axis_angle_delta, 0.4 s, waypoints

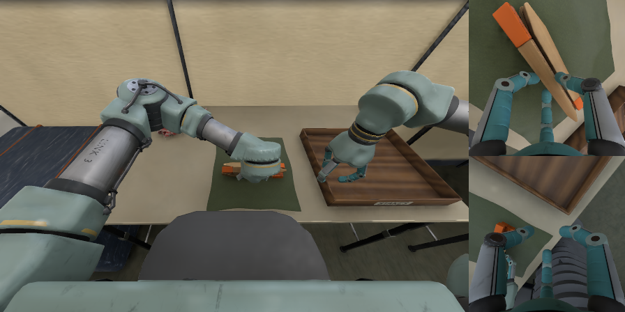R 357 -286 142, 0 0 -100, -100 0 0, 47, tips 0 -32 147, 27 16 146, -27 16 146. L 427 -65 52, 45 -1 -89, 89 -2 45, 28, tips 0 23 147, 19 -11 146, -18 -11 146. Base. Head 0 50. Camera 102 -3 530, 64 0 -77, 0 -100 0

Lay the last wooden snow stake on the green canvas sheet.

right position: 0.0 0.0 0.0; gripper: 4.8; thumb: 0.0 0.0 0.0; index: 0.0 0.0 0.0; middle: 0.0 0.0 0.0
left position: 0.1 0.1 -1.3; rotation: -0.48 -0.78 -0.40 0.1; gripper: 1.3; thumb: 0.0 -0.2 -0.1; index: 0.0 0.1 0.0; middle: 0.1 0.1 -0.1
base: 0.0 0.0 0.0
